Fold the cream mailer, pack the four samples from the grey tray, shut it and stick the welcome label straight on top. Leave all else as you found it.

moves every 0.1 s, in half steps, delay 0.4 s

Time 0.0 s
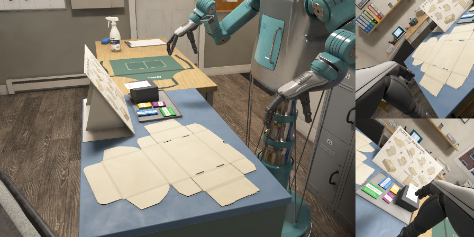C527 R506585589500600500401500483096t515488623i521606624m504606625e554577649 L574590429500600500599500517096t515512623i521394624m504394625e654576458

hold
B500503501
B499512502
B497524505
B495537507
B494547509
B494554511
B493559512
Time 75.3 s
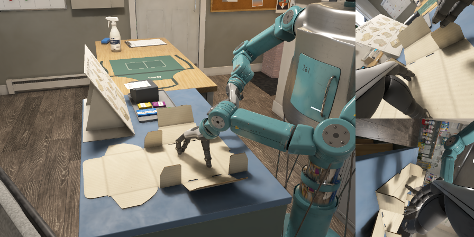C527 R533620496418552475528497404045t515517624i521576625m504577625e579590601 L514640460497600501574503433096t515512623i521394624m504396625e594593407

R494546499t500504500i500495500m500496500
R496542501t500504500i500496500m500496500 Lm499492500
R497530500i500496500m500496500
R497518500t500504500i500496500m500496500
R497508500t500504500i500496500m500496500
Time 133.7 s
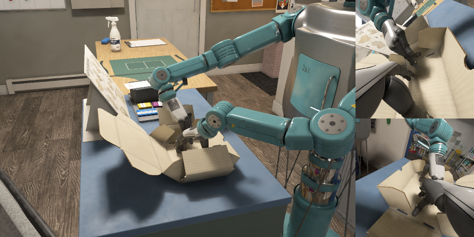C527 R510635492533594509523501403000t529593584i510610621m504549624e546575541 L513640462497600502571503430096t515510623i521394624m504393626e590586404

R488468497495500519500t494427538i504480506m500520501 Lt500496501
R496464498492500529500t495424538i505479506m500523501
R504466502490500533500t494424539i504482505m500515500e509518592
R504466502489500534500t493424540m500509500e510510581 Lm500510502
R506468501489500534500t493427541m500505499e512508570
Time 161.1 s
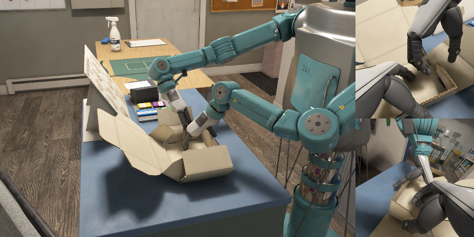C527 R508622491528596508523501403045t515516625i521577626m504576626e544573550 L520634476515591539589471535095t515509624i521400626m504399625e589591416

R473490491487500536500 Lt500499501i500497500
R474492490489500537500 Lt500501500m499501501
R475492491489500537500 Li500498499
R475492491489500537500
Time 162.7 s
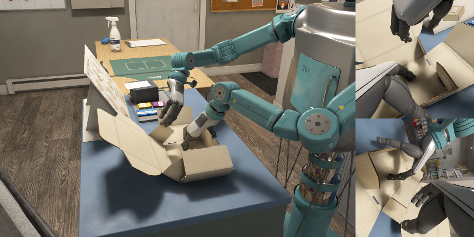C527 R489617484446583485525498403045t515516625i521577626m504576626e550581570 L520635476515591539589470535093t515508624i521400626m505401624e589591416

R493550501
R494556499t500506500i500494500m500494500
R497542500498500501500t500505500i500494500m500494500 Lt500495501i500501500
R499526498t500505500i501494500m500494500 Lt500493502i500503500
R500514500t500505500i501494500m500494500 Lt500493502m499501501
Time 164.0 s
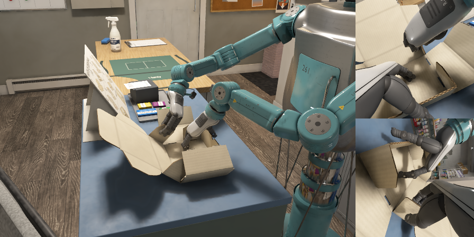C527 R488628484446583484525497403013t515531625i521560626m504559626e552586568 L520635476516591539589470535094t515509624i521401626m505400624e589591416

Rt500505498i499495498 Lt500498501i500499500
Rt501512496i499492497m501496498
Rt502518493i499487495m501493497
Rt502519493i499487495 Lt500494502i500501500
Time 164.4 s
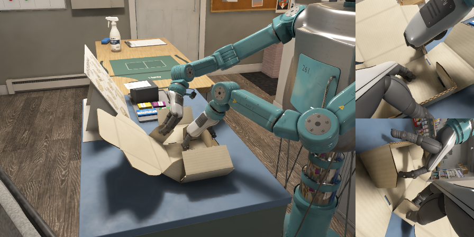C527 R488628484446583484525497403001t515537625i521552626m504553626e552586568 L520635476516591539589470535090t515507625i521402626m505400624e589591416

Rm500493497
R500502500
R508504504500500503500
R517506509499500508500
R524510514496500511500e516508536
R524514514496500511500 Lt500497501i500499500
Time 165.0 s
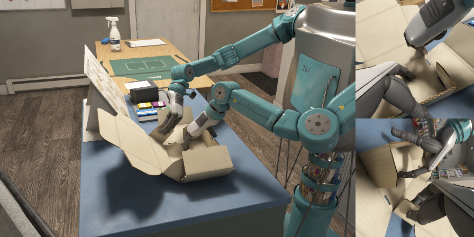C527 R488628484446583484525497403000t516538624i523550626m504552626e552586568 L520634476515591539589470535093t515509624i521402626m505400625e589591416

R523516513497500510500
R524520511497500510500 Lt500497501
R523522513497500510500 Lt500495501i500501500
R521526511497500510500 Lt500494502
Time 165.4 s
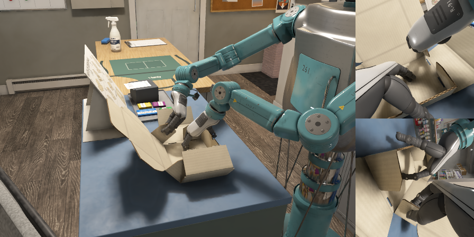C527 R491629486442579483525497403000t515538624i523550626m504551625e555587572 L520634476515591539589470535091t515507625i521402626m505400625e589591416

R519528508499500508500t505519493
R518528506499500506500
R511522504500500503500
hold
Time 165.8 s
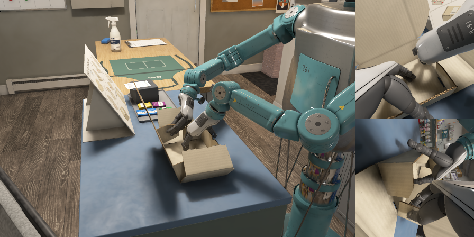C527 R495631488435574481525497403000t514538624i523550626m504551626e559590578 L520634476515591539589470535092t515508624i521402626m505400625e589591416

Lt500497501
R500510503 Lt500498501i500499500
Lt500498501
R501510504500500503500t507519493 Lt500496501
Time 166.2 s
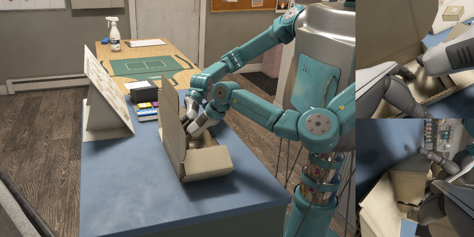C527 R498634488431569479525497403000t513538624i523550626m504552626e563593580 L520634476515591539589470535090t515506625i521403626m505400625e589591416

R504512505499500511500 Lt500494501i500501500
R507514505496500518500
R507516505496502518500 Lt500496501
R505516506497502515500 Lt500499501i500499500m499500501
R507518505497500512500 Li500498500
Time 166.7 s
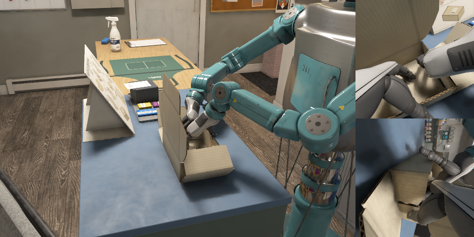C527 R499634488429567479526496403000t514538624i523550626m504552626e563593581 L520634476515591539589470535092t515508624i521402626m505400625e589591416

R507518505497500510500 Lt500499501m499499501
R507518505499500508500t508520492i497487494m501493495 Lt500499501
Lt500497501m499500501
R504518505501500502500 Lt500493502i500502500m499501501
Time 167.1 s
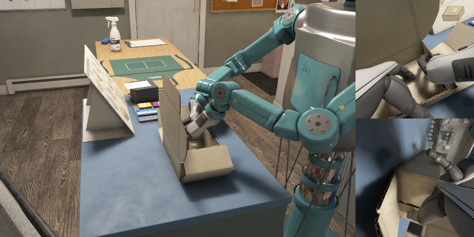C527 R499635489420555476526496403000t514538624i523550626m504552626e568598582 L520634476515591539589470535092t515507624i521401626m505401625e589591416

hold
hold
hold
L519476498496504495500t500495501
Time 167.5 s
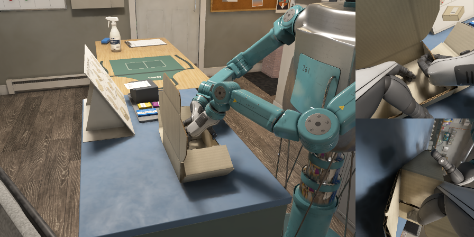C527 R499635489418551476526496403000t514538624i522550625m505552625e570599582 L520634476515591539589470535092t515508624i521403626m505400625e589591416

Rt509520492m500493497 L534440491490508497500t500497501i500498500m499499501e493478472
L535418480484514505500t500504499i500494499m500496500e489466463
L534426466475518507500t500508498i500493498m500493500e490462462
L530432461470520511500i500495498
L531436458469522512500
L532438450472524512500
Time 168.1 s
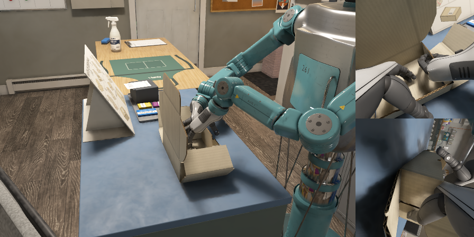C527 R499635489418552476526496403000t514538624i522550625m504552625e570599582 L524629475516592535590471534088t515504625i521402626m504400626e588590414

L532444437474526513500
Rt510520492 L528458416483528514500
L524474402493528513500
L521480391498528514500e587478391
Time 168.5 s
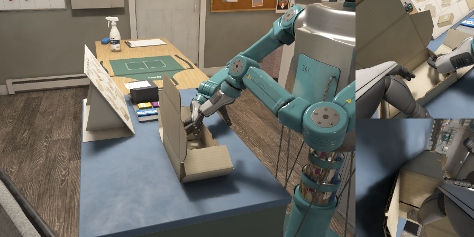C527 R499635489418551476526496403000t514538624i522550625m504552625e570599582 L530615467512598515595485526096t515511623i521398626m504394626e587582406

R504518505 L521482391500528513500e599472396
L521482391501528514500e609468406
L520486393501528514500
L515488399504520518500
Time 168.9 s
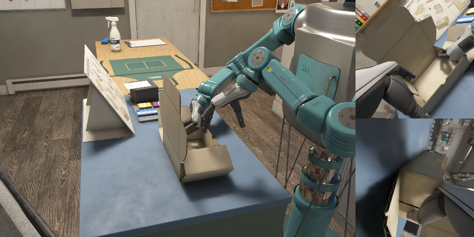C527 R499635489418551476526496404000t514538624i522550625m504552625e570599582 L536606448501600501600499506096t515512623i521399626m504394626e599576384

L505490412509508521500
L493496439515492522500
L483502465517480522500
L476504483517474522500
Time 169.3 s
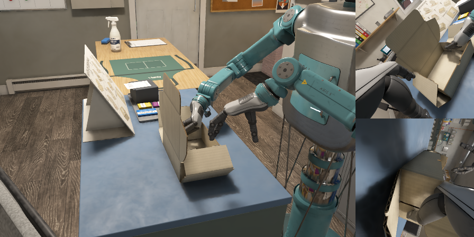C527 R499635489418551476526496404000t514538624i522550625m504552625e570599582 L540602428492600502599508488096t515512623i521399626m504394626e616571370

L476506489518472519500
L477506493518470519500
L475508494518470519500
L475508494518470519500
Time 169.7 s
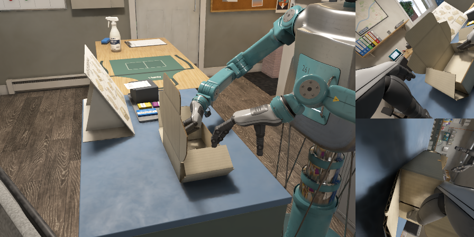C527 R499635489418551476526496404000t514538624i522550625m504552625e570599582 L538601414477597510597524492096t515512623i521399626m504394626e632568364

L475508494518470519500
L475508494518470519500
L478506495518474519500
L485504497510484513500
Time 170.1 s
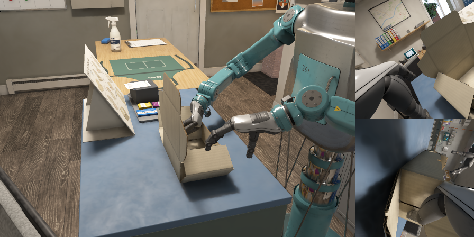C527 R499635489418551476526496404000t514538624i522550625m504552625e570599582 L533602413461591516592537516096t515512623i521399626m504394626e634575366

hold
hold
L500502500500498500500
hold
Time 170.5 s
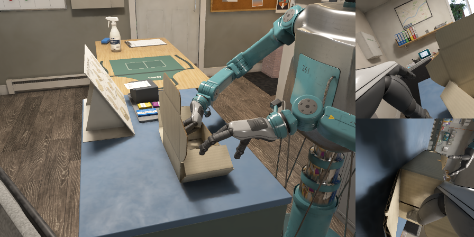C527 R499635489418551476526496404000t514538624i522550625m504552625e570599582 L528603411446582518581545539096t515512623i521399626m504394626e634584371

L500500500500500500500
L497518502t500495501i500503500m500506500
L495548507t500490502i500508500m500511500
L495574509t500487501i500507499m500511500e505530519
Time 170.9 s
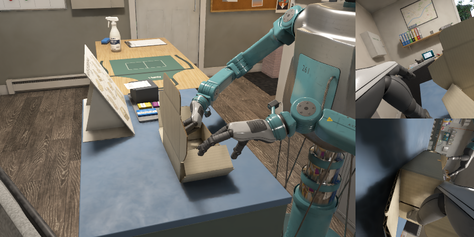C527 R499635489418551476526496403000t514538624i522550625m504552625e570599582 L527603411443580517578546542096t515512623i521399626m504394626e634586372

L496580511t500488500i500505498m500511500e507532522
L496582511t500490500i500507499m500512500e507536528
L496582514t500490500i500510500m500512500e506540531
L497566510t500497500i500504500m500501500
